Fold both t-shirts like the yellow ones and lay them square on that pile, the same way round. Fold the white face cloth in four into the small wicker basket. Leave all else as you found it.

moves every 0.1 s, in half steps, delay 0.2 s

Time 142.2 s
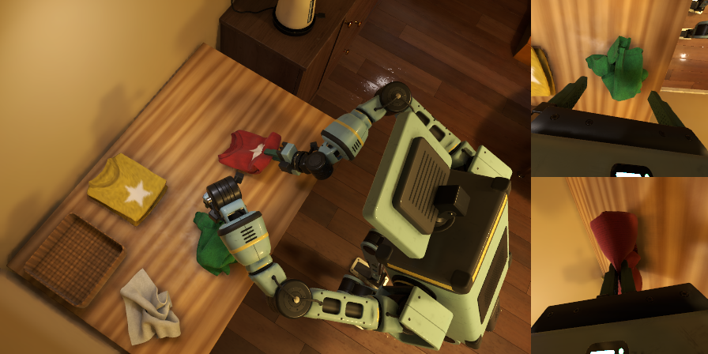C568 R536832401430557543548582470007e628778428 L500810336500600500576500436108e544777277

R534532480
R532530480500500498500e494508497
R532526482e495502495
R532522482
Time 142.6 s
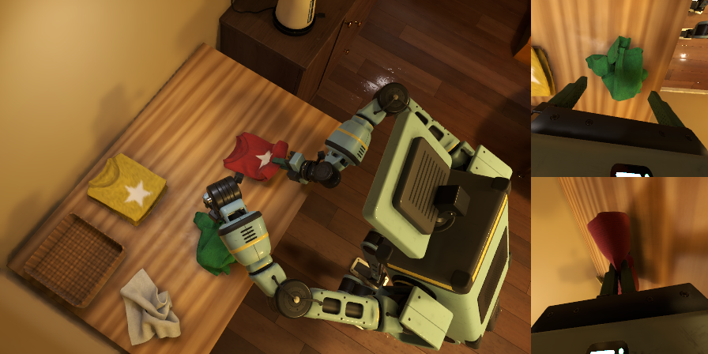C568 R543839396430557543548582470007e628781429 L500810336500600500577500436108e544777277

R532520482
R532516482
R530514481
R530512481
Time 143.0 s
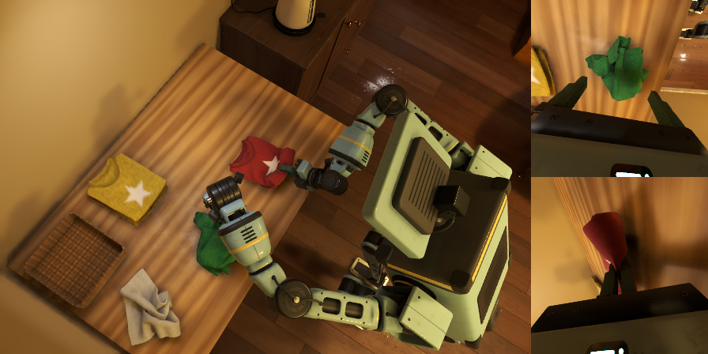C568 R550844392430557543549582470007e627782428 L500809336500600500577500436108e544777277

R530512481
R530510483
R530508483
R530506483
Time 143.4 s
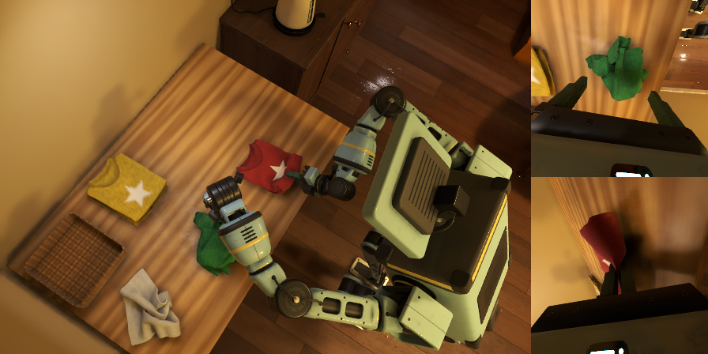C568 R557847388430557543549582470007e626784428 L500809336500600500576500436108e544777277

R525504484
R516502491
hold
hold
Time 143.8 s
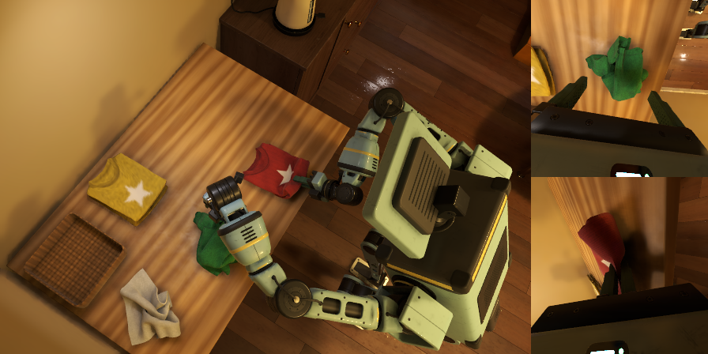C568 R563848384430557543549582470007e626785427 L500809336500600500576500436108e544777277

hold
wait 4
B493500500
B479500500
B467500500
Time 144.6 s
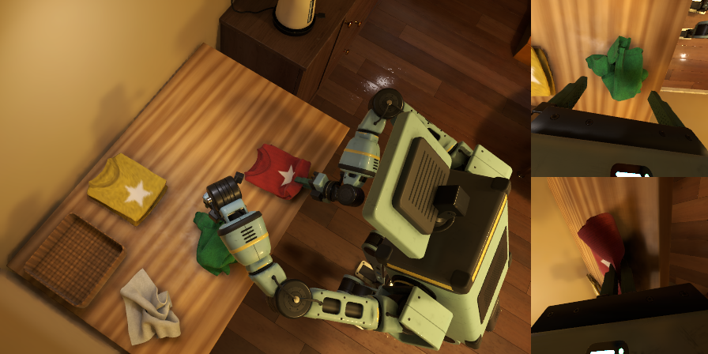C568 R564848384430557543549582470007e626785427 L500810336500600500576500436108e544777277

R507494495 B463500500
B472500500
B488500500
hold
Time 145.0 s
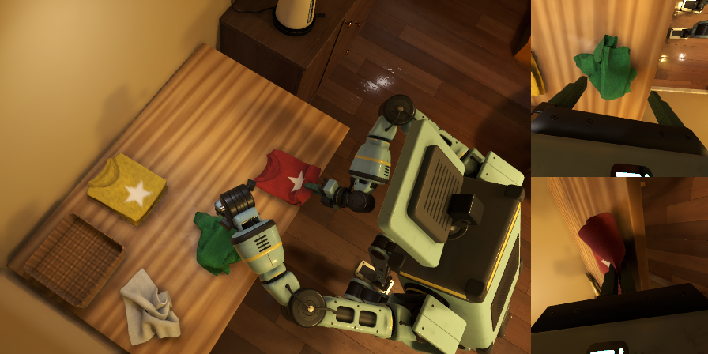C568 R574848377430557543549582470007e636785421 L511809329500600500576500436108e554777271

hold
hold
hold
hold
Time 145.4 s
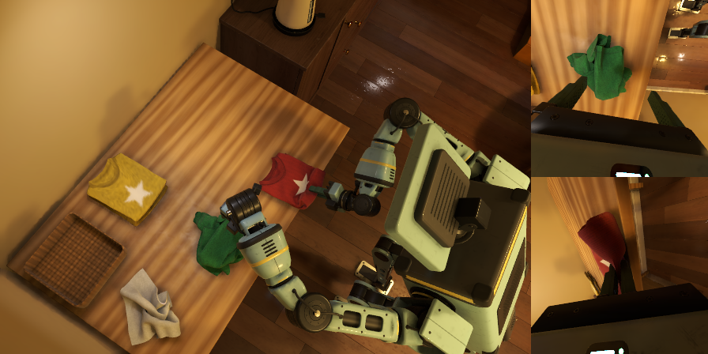C568 R576849376430558543549582470007e638785419 L512810328500600500577500436108e556777269

hold
hold
hold
R502504498503500505500 L513502505507502507500
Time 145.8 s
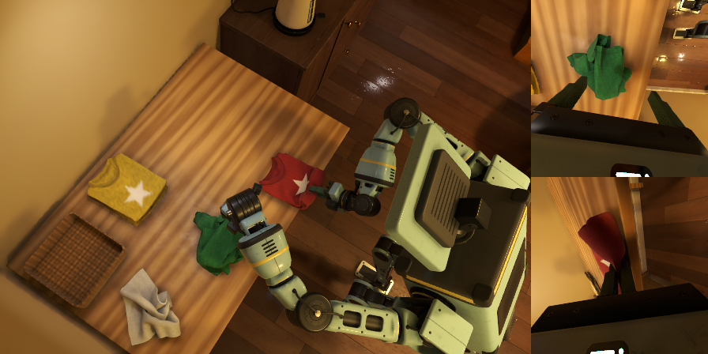C568 R576848376430558543549582470007e638785419 L513810328500600500576500436108e556777269

R502508498504500509500 L524504511512502512495
R503508496506500509500 L531506510515502515500
R504506499506500511500 L530506512515504515496
R505506497506498511500 L528508512515504515500
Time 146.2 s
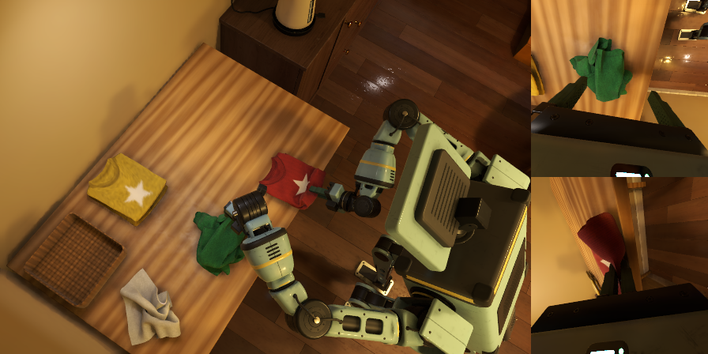C568 R577849376428555544546584471007e637786418 L515810329495600505576507435104e556778264

R505506497508500510500 L528506512515504515496
R502506498508500510500 L529508510516504513500
R502506498506500511500 L529510510516504513497
R502504498506500511500e490502486 L528510512513502515500
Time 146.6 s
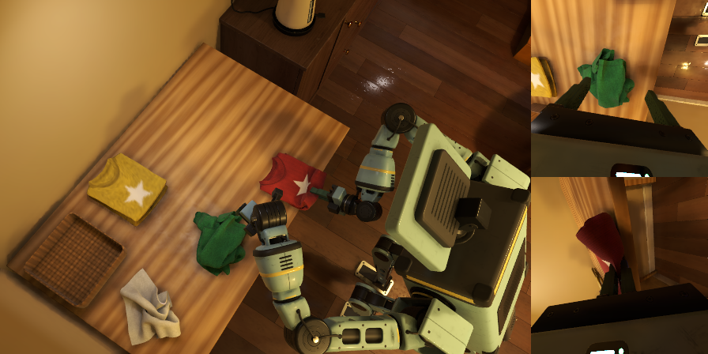C568 R577850375424547546540588476007e635789416 L522812332484597516572523435096e555781254

R502502498506500509500e488490479 L526510511513502515497
R500502500506500509500e488488479 L527512509515504515500
R500502500506500509500e488494477 L525512507515504515496e506510467
R500500500506500511500e488496475 L525510509515504515500
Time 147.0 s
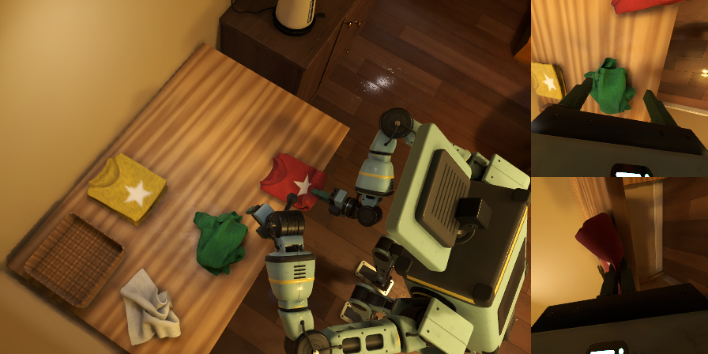C568 R578851375421538548532592480007e633789413 L528814334473593527568538437090e556784247

R502500500506500511500e488496475 L525512509513504515497
R500500500506500509500e488494475 L523516506513504515500
R500498500506500509500e489494473 L523514506515504515496
L523512506516504513500
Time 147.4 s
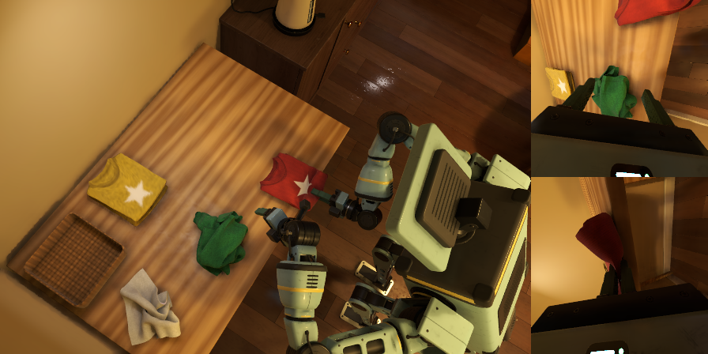C568 R578851375418529549525596484007e631788408 L534816335464585538561552440083e557786240

R500500500502500502500 L525514507515504515497
L523516506513502515500
R500500500500500500506 L523514506513502515497
Re498492491 L523514506515504515500
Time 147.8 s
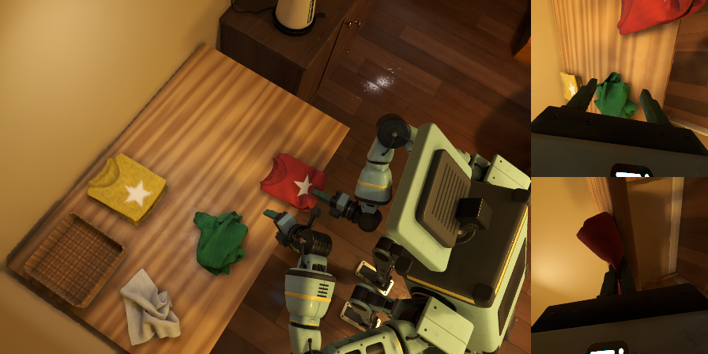C568 R578851375417524550521597487007e629787405 L539820337456576548553565445076e558790235

R500500500500500500516 L522514504515504515497
Re495484483 L520514502515504515500
R500500500500500500513 L522514504515504515500
R500500500 L522516502514502513500
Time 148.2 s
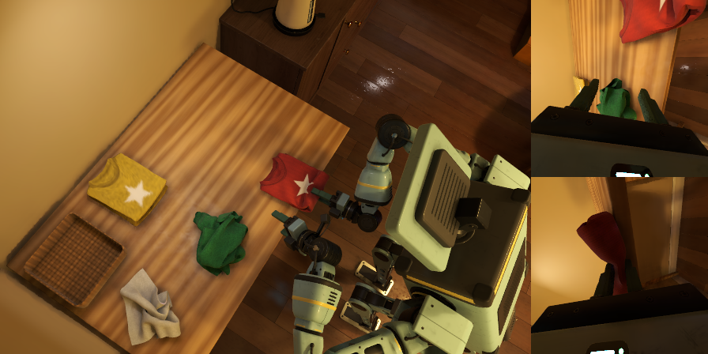C568 R578851375417524550521597487026e629786404 L544823338449565557544576452070e559794232

R502502500500502500513 L522518502514500513500
R502504500 L522520500514498513500
R500504498500500500513 L523520498516498513500
R500502498 L521520498516498513500
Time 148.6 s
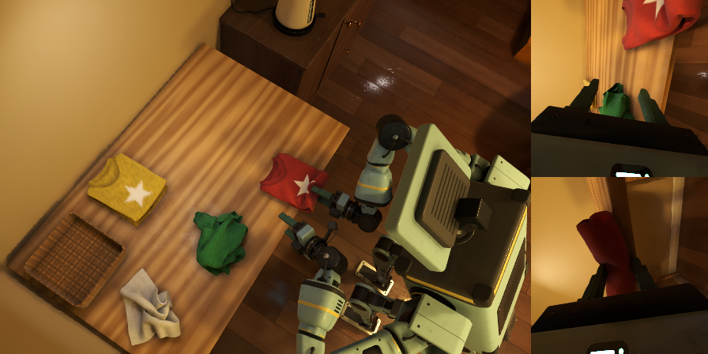C568 R578851375417524551520597487052e628784402 L548826338444553564534585460070e560800229

R502502498 L519524497514498513500
L516526501514498513500
L516526503516498513500e505536505
L514526503516498513500
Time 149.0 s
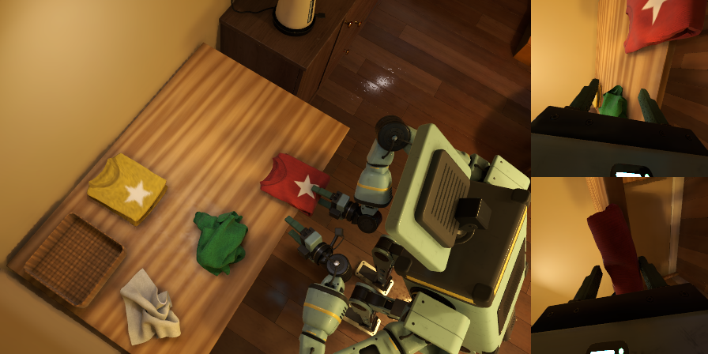C568 R578852374417524551520597487065e628785402 L553831338439540568526592471070e561808228

L512526502514500513500
L510530502
L507534503
L507538507
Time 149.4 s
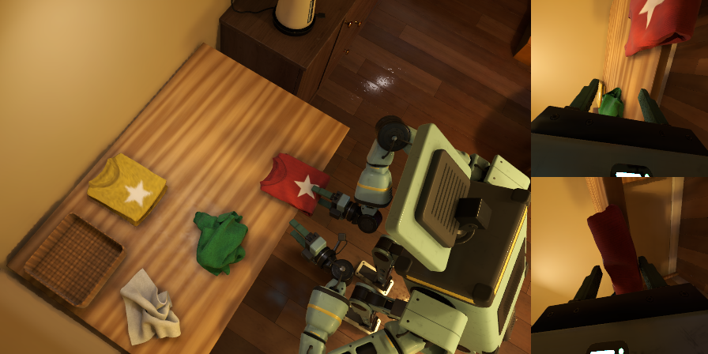C568 R579852374417524551520597487065e628785402 L556837338435526572518597481070e563816229

L507540507
L505542505
L505540505e502520511
L503524505e500510510
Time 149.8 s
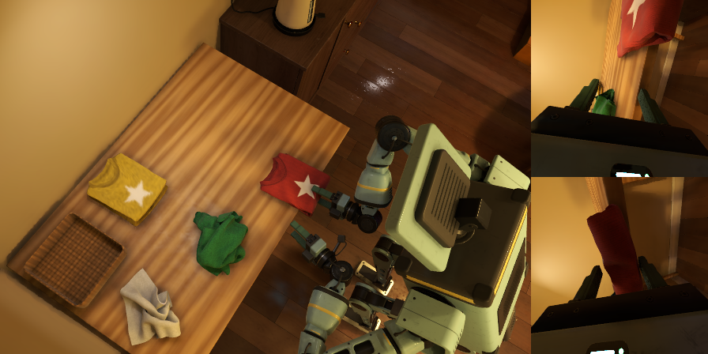C568 R579852374417524551520597487065e628785402 L557845339435525572517597482070e564821230

Le499502504
hold
R500500500
hold
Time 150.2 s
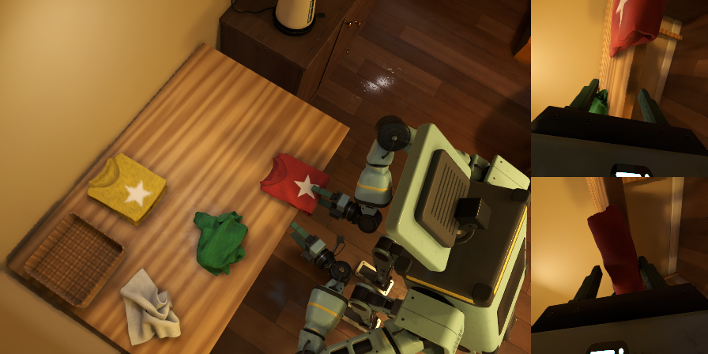C568 R579852374417524551520597487065e628785402 L558850340435525572517597482070e564824232

hold
R502504498500500500513
R504508499500500500525
R506508499
R509504498500500498500
